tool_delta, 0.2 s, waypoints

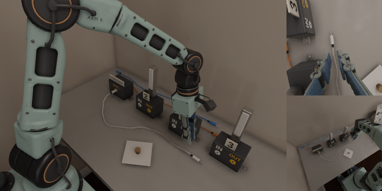R 165 543 464, 15 98 -12, -60 -1 -80, 18. Camera 643, 1 62 79, 100 -1 0

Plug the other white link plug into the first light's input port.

R524501532499501510500
